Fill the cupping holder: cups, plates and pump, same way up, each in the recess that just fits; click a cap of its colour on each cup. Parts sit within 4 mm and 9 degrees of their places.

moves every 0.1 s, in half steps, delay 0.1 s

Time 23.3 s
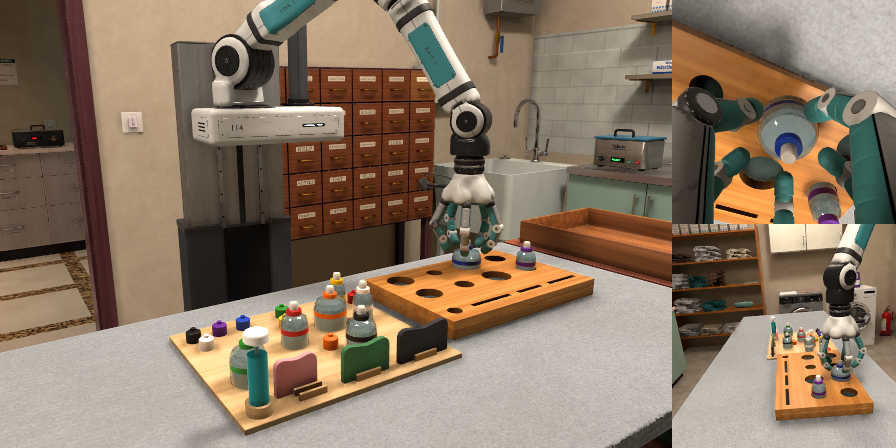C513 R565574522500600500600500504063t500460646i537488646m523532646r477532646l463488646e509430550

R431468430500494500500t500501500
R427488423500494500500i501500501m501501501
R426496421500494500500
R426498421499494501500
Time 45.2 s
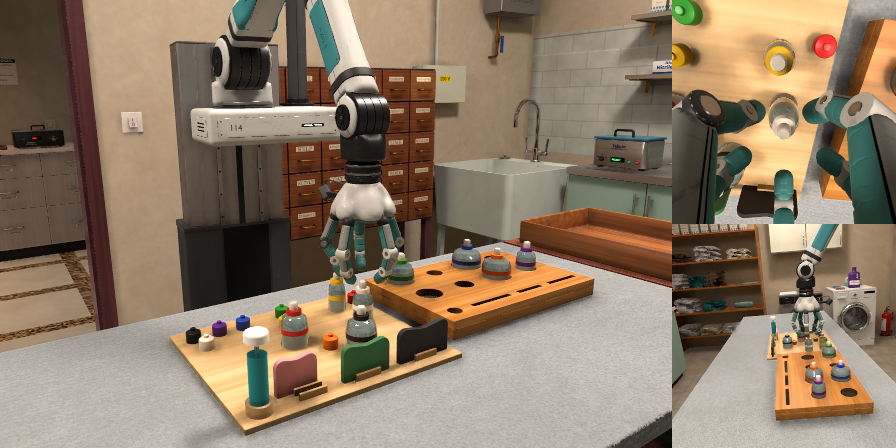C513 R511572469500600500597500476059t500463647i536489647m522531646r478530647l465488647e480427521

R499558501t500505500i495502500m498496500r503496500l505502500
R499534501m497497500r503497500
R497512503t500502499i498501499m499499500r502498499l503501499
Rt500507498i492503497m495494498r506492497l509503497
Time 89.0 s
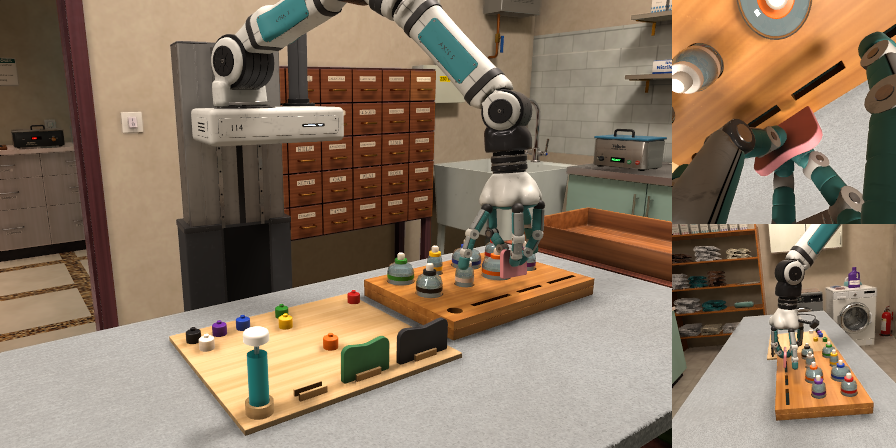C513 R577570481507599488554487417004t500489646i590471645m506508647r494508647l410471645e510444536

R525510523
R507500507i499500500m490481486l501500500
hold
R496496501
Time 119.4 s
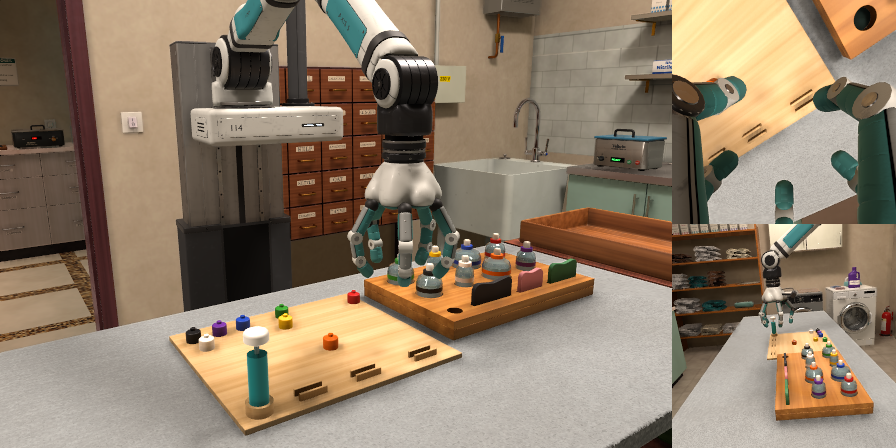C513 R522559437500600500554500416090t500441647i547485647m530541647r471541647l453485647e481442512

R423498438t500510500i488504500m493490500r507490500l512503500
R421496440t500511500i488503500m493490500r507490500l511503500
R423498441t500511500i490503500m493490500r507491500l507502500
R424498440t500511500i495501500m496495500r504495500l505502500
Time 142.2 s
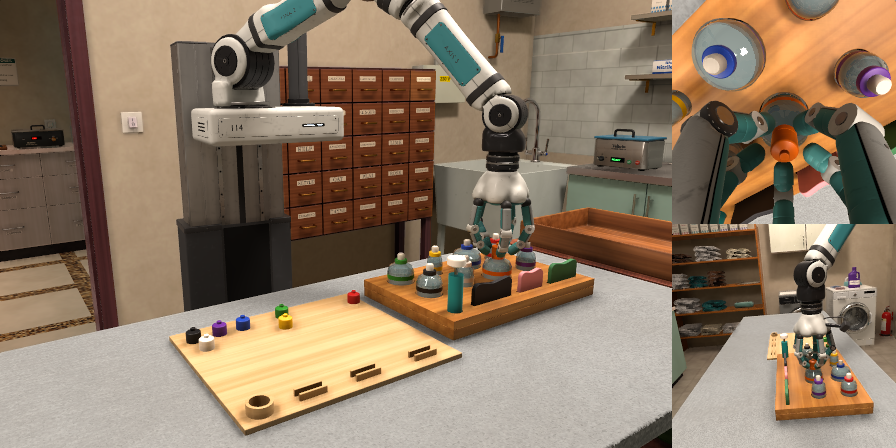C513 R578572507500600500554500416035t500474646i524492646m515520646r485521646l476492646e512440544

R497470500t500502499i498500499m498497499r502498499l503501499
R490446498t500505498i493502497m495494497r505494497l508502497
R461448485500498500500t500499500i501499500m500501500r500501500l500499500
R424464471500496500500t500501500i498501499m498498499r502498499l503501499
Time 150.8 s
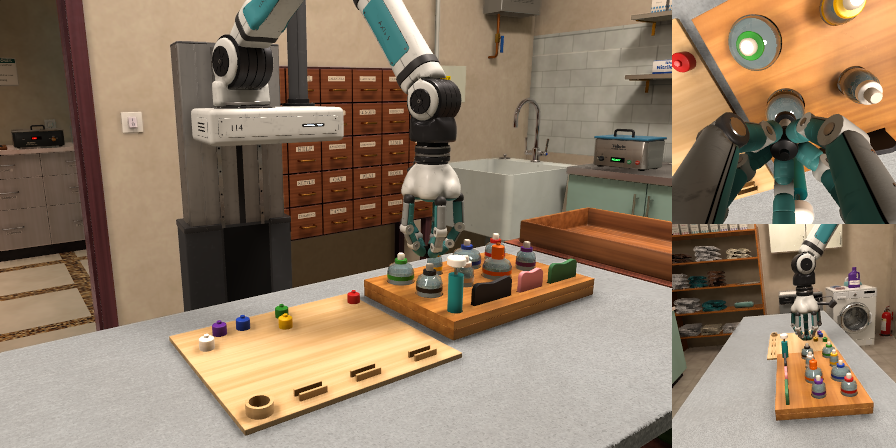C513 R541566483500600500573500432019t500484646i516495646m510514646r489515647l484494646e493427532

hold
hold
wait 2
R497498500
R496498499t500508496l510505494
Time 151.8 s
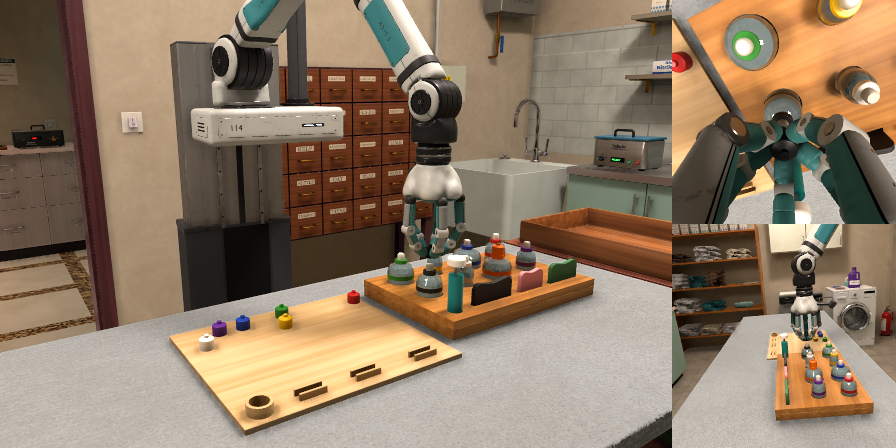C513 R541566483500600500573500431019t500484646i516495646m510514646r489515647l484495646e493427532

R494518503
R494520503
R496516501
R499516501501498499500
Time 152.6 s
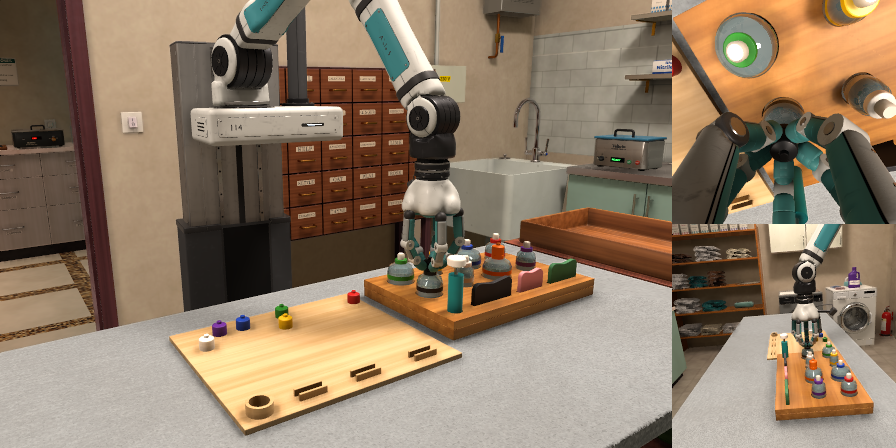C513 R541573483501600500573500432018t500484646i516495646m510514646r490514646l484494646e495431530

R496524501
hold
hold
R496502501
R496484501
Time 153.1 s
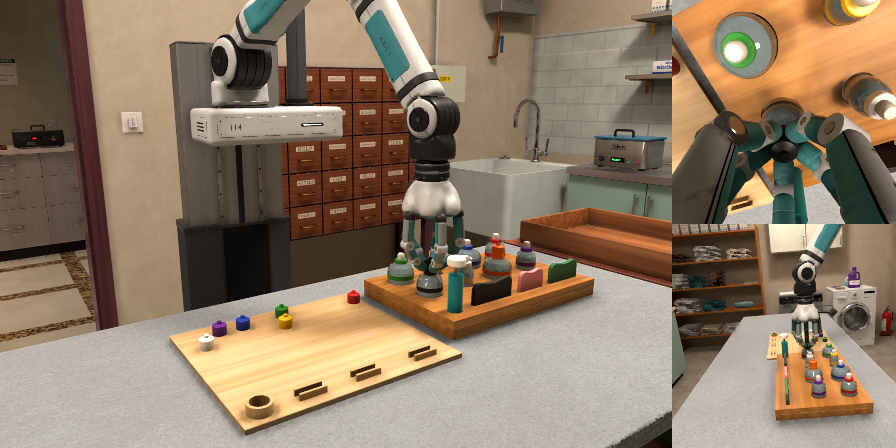C513 R541573483501600500573499432018t500483646i516495646m510513645r490514646l484494645e495432530

R496484501
hold
R494494503
hold
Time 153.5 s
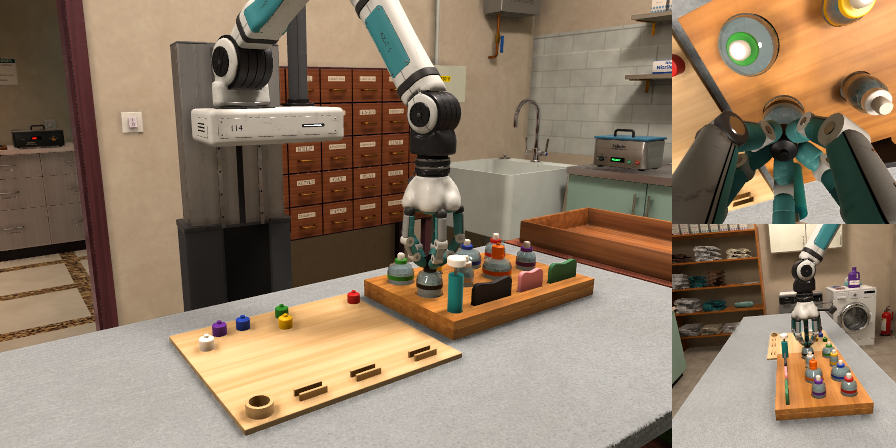C513 R541571483500600501573500432018t500483646i516495646m510514646r489514646l484494646e495430530

hold
R499504501t500506497i492502496m495493496r505493496l508503496
R497512503t500501499i498501499m499498499r501498499l502501499
Rt500499500i501500500m500501500r500501500l499500500
R497502500m500501500r500501500
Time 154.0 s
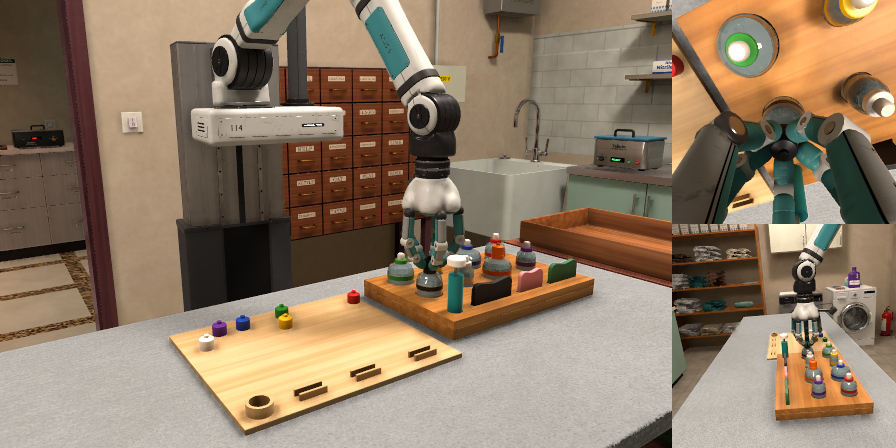C513 R541572483500600500573500432019t500483646i516495646m510514646r489514646l484494646e495431530

Rt500499500i501500500m500501500r500501500l499500500
Rm501501500r499501500
Rt500496500i503499500m502503500r497503500l496499500
Rt500494500i507498500m504506500r496505500l494498500
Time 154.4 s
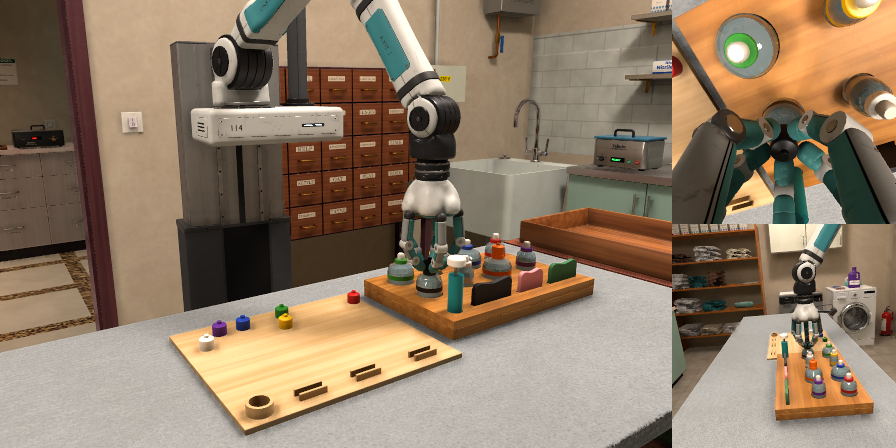C513 R541573483500600501573500432023t500481647i518494647m512516646r488516647l482494646e495431530

Ri506498500m503505500r497504500
Rm502503500l497499500
hold
Rt500499500l499500500
R497492503t500501500i499500500m500499500r501500500l500501500
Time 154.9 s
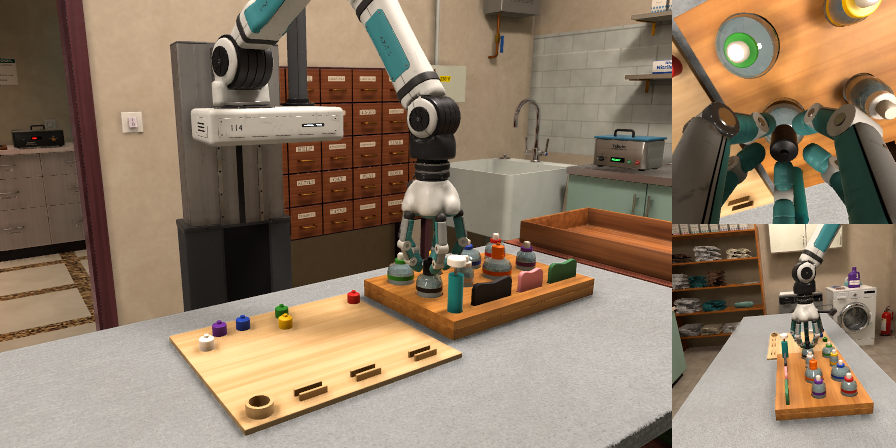C513 R541573483500600501573500432034t500475647i524492647m515520646r485520647l477492646e495431530

R497468503t500501500
R490446498
R459450484500502500500
R424466468500504500500
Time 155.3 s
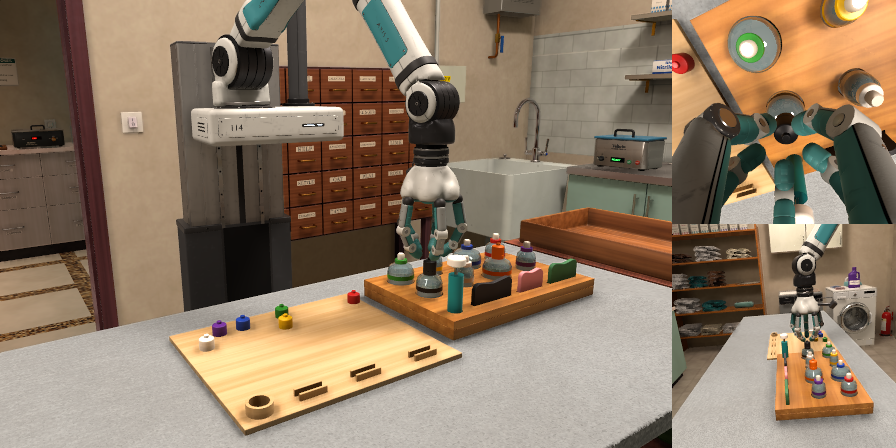C513 R540566483500600500573500432033t500476647i523492646m515520646r486520647l476493646e493427532

R406482458500504500500
R401492457500504500500
R400498458500504500500
R400498458499504501500
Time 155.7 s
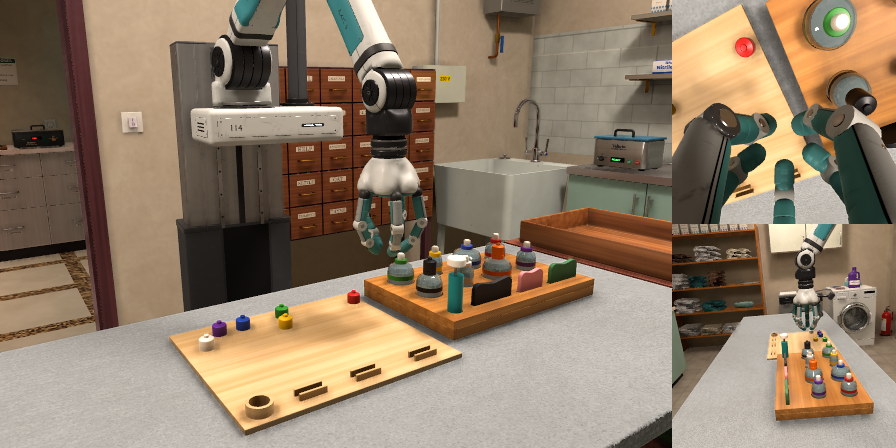C513 R519562474501600501571500430033t500476647i523492646m515520646r486520646l476493646e482422529

R399500459499504501500
R400498458499504501500
R400498458501504501500
R400498458500504500500
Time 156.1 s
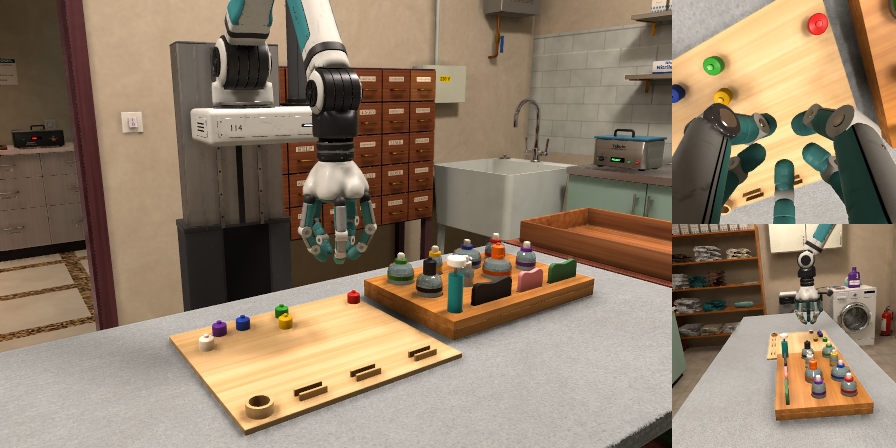C513 R497562464500600500569500427033t500476647i523492646m515520646r486520646l476493646e472420524

R400498458499504501500
R400498458499504501500
R401500459499504501500
R401502459499504501500
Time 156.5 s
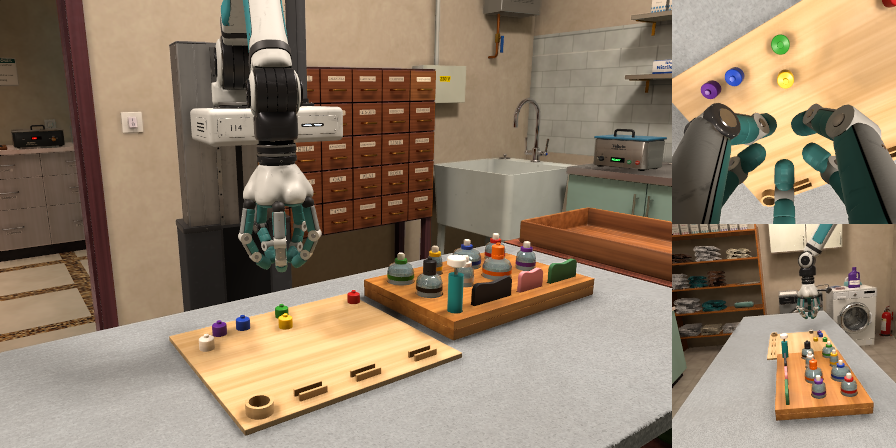C513 R475562454500600500567500425033t500476647i523492646m515520646r486520646l476493646e461421519

R401510459499504501500
R407522459499504501500
R425548470500504500500
R448570478500504500500
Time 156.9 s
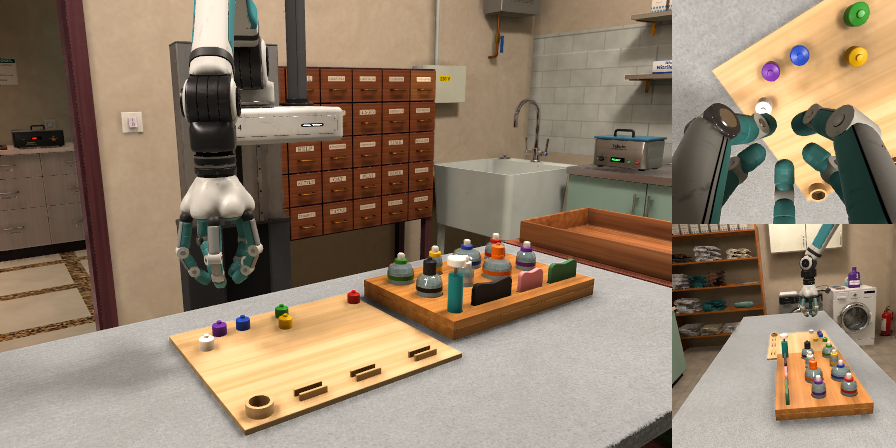C513 R455566445500600500564500423033t500476647i523492646m515520646r486520646l476493646e450425513

R473574490
R490562498
R500534503
hold
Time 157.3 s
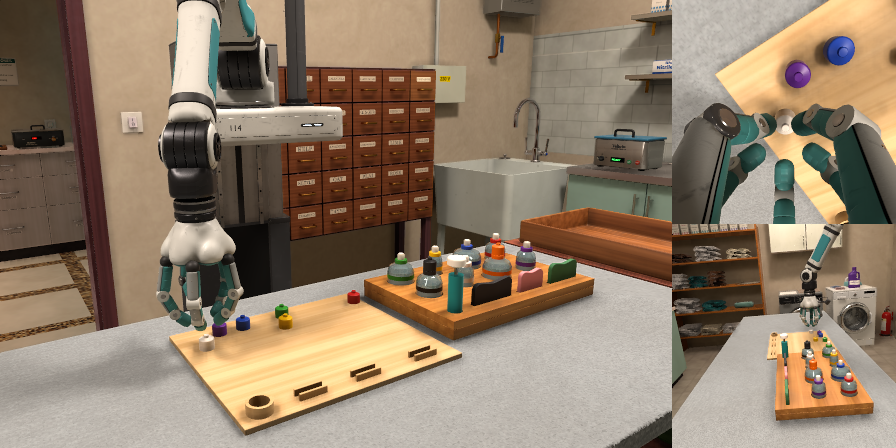C513 R449581443500600500563500423033t500476647i523492646m515520646r486520647l476493646e447437506

hold
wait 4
R500498503
hold
R501498501
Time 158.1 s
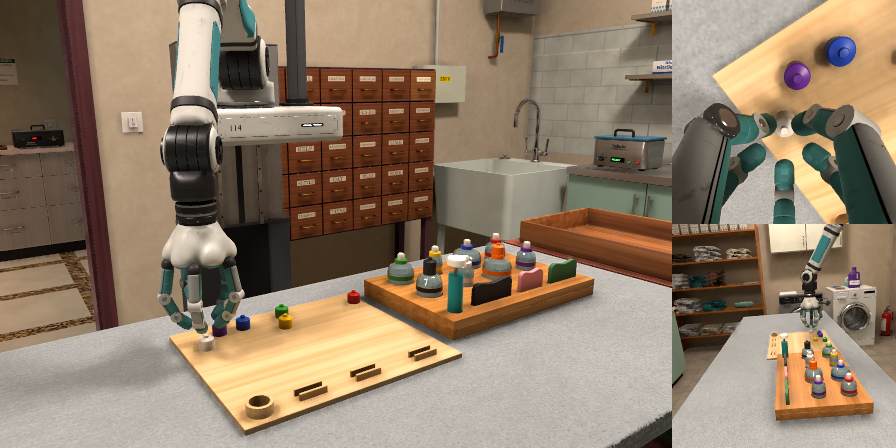C513 R450581443500600500563500423033t500476647i523492646m515520646r486520646l476493646e447438505

hold
hold
R500518503
R500536503
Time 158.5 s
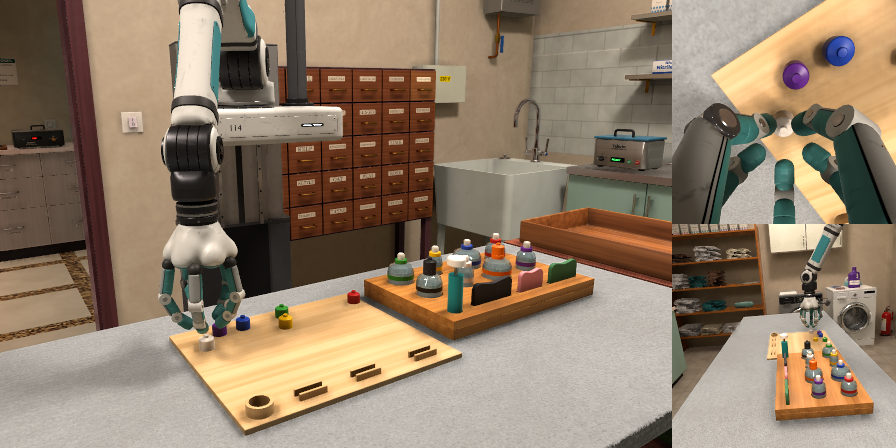C513 R450582443500600500563500423033t500476647i523492646m515520646r486520647l476493646e447438505

R499538501
R499528501
R500514503
hold
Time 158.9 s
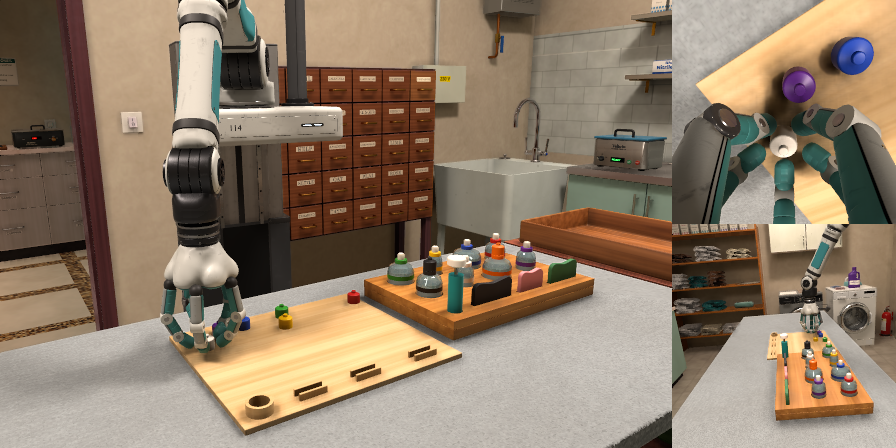C513 R450589443500600500563500423033t500476647i523492646m515520646r486520646l476493646e447443502

hold
R499498501
Rt500502500i499501500r501499500l501500500
Rt500505500i496502500m497497500r502496500l504501500
hold
Rt500505500i495501500r503496500l504501500
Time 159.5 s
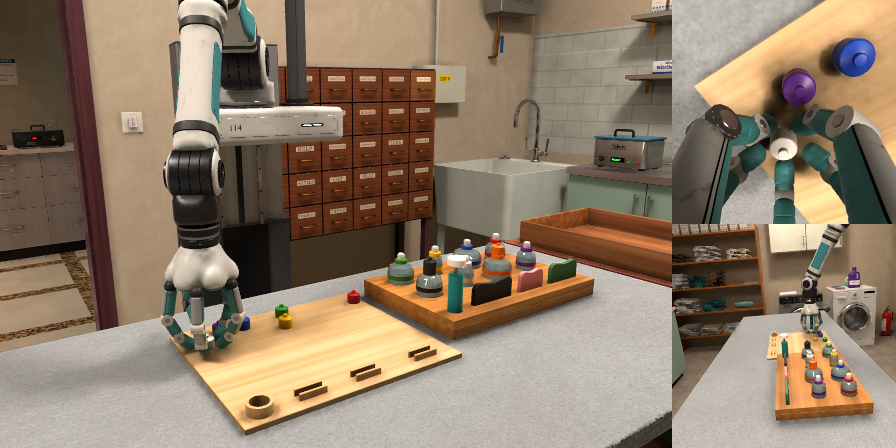C513 R450590443500600500563500423030t500478647i522493647m514519646r486519647l477493646e447444502

Rt500505500i495501500m498497500r503496500l504501500
Rt500505500i495501500m498497500r503496500l504501500
Rt500500499i495502500m498497501r500499500l504501501
Rt500499499i500500499m501500500l505501500
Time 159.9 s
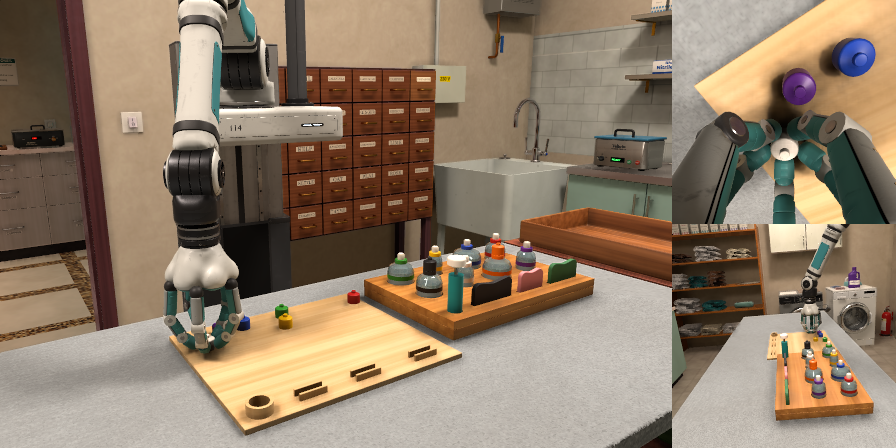C513 R450590443500600500563500423022t500483647i517494647m512516646r489516647l482494646e447444502

Rt500505498i495502497m498497498r504495497l503501498
Rt500509497i491503495m495493495r507491495l508503495
Rt500510496i488504493m493491494r508489493l510503493
Ri488504494
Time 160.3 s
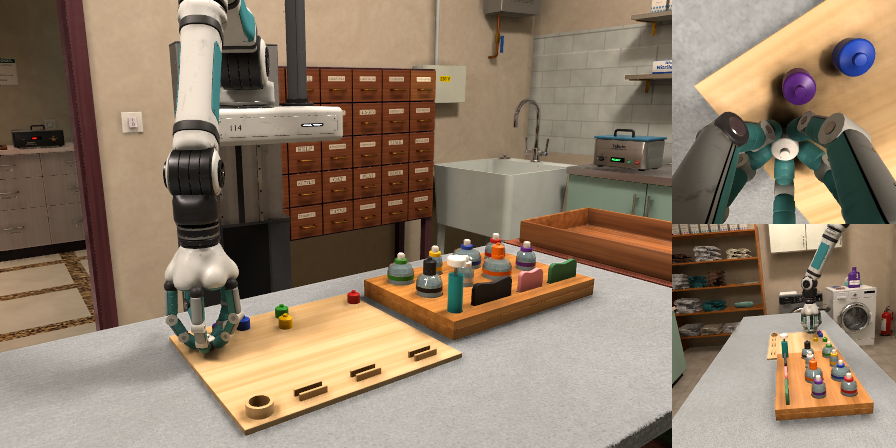C513 R450590443500600500563500423020t500484647i517495647m511515646r489515647l483495647e447444502

R499494501
R499478501r507489494l509503495
R500454503m493491495
R500426503t500509495
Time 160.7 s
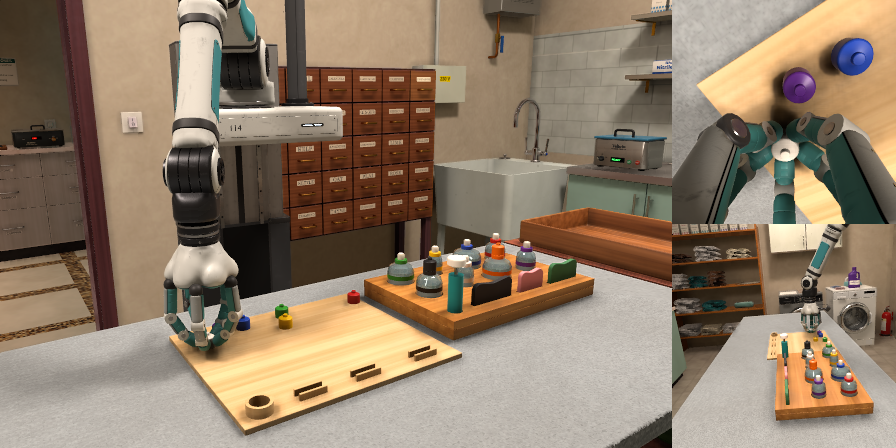C513 R450588443500600500563500423019t500484647i516495647m511515646r489515647l484495646e447442503

R506406506i488504493r508488493
R530408516m493490494l510503495
R555424527t500509495
R577454539
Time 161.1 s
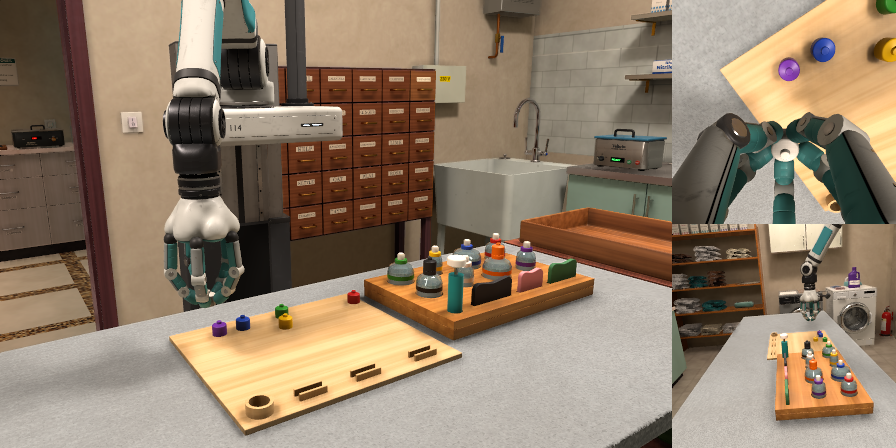C513 R453570444500600499563499423019t500485646i516495646m511515646r489515647l484495646e448429511

R590480543
R596494546
R594498548
R594498548
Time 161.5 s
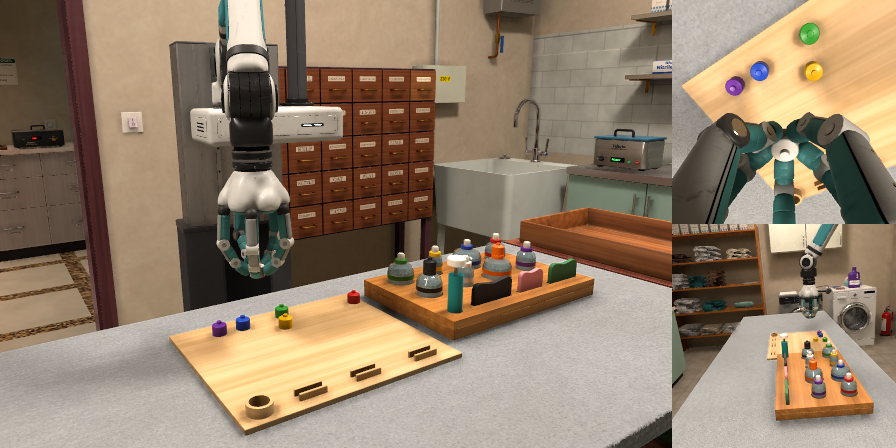C513 R472564453500600500563500423019t500485646i516495646m511515646r489515647l484495646e458422517

R594498548
R594498548
R594498545
R594498545
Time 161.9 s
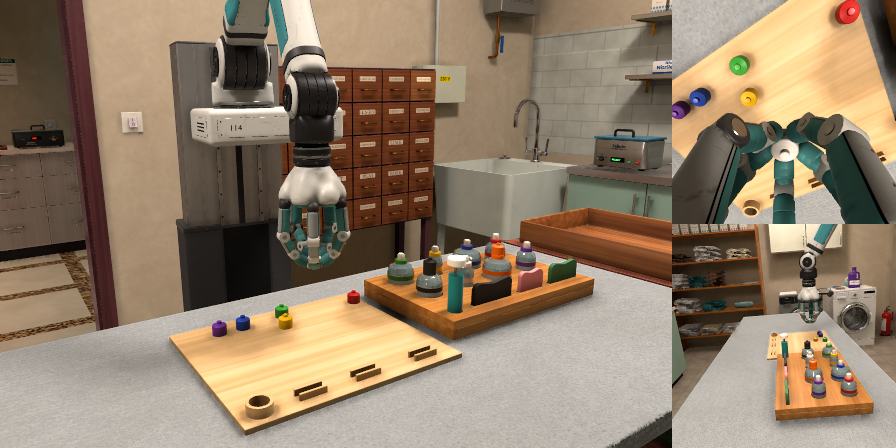C513 R493564464499600500563500423019t500485646i516495646m511515646r489515647l484495646e469421522

R593498546
R593498546
R593498546
R593498546t500510495m493491494r509488492l509503495
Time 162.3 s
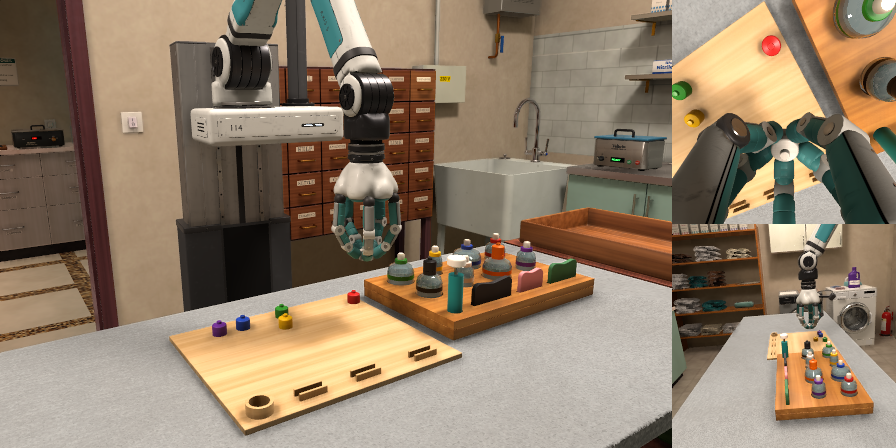C513 R515563474499600499563500423019t500485646i516495646m511515646r489515647l484495646e480421528

R593498546
R593498546
R593498546
R593500546
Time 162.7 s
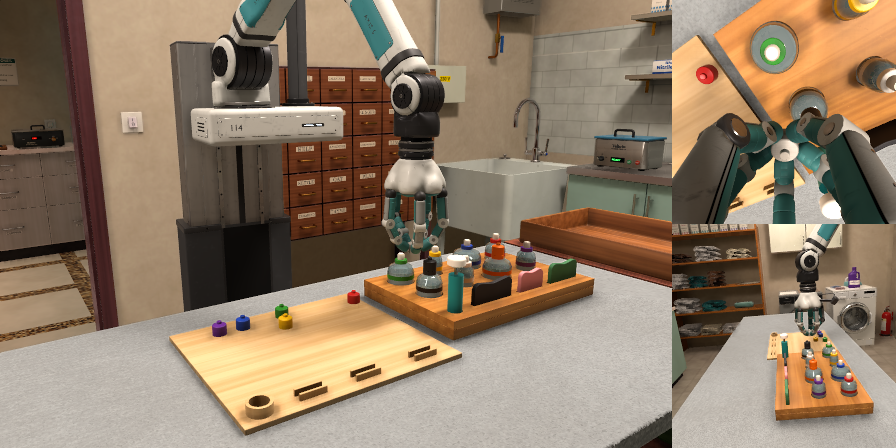C513 R536563484499600499563500423019t500485646i516495646m511515646r489515647l483495646e490424533

R589502545
R573508537
R552512527
R525508514
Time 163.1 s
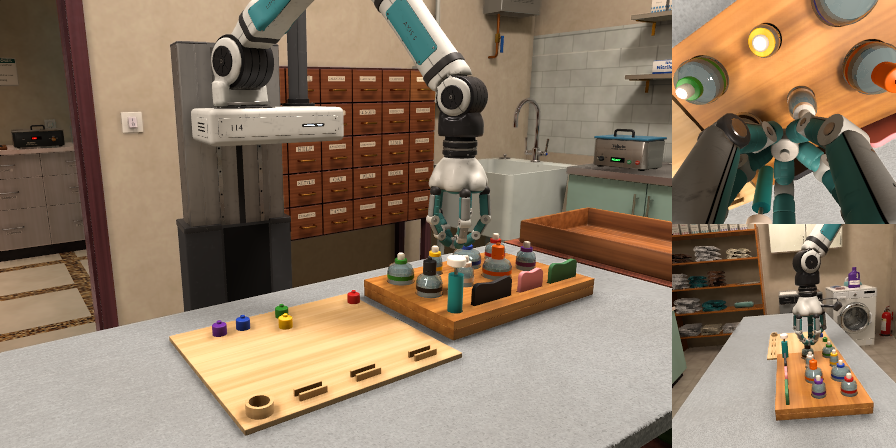C513 R556565493499600500563500423019t500485646i516495646m511515646r489515647l483495646e500429538

Rr509487492l508503496
R499498501
hold
R497500500
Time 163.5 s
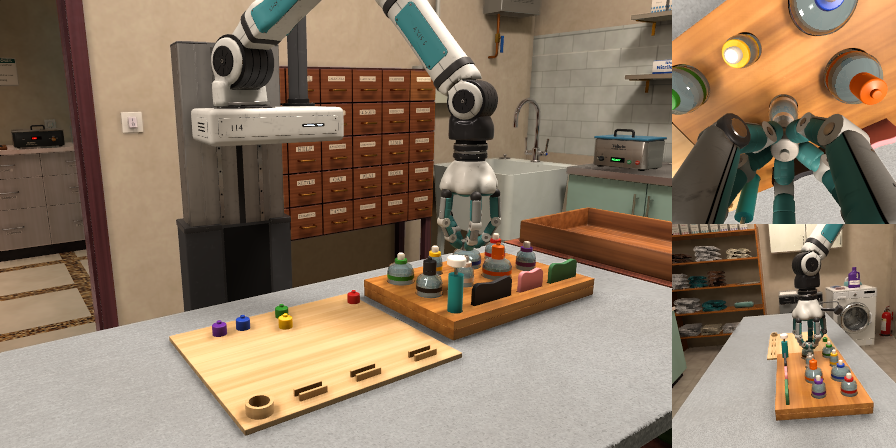C513 R560566495500600500563500423019t500485646i516495646m511515646r489515647l483495646e502430539

R496508501501502501500
R496518501
R496518501501500501500
R496516501t500511494
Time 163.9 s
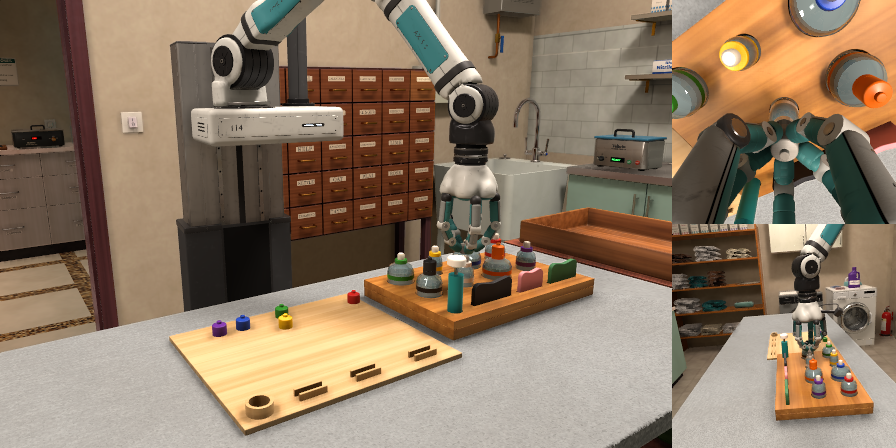C513 R559568495499600500563501422019t500485646i516495646m511515646r489515647l483495646e503432538

R496516501
R497518500
R497522500
R497528500
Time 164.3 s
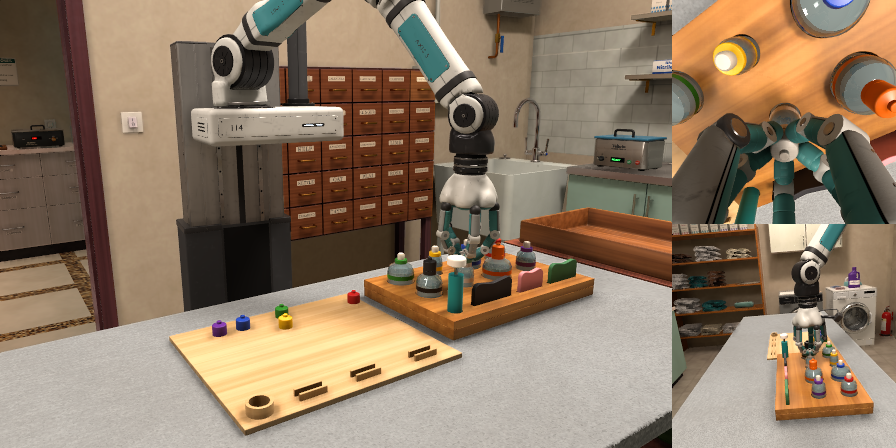C513 R559572495499600501563502422019t500485646i515495646m510515646r489515647l483495646e504435537

R497528500t500509496r508489493l511503494
hold
hold
R496504501
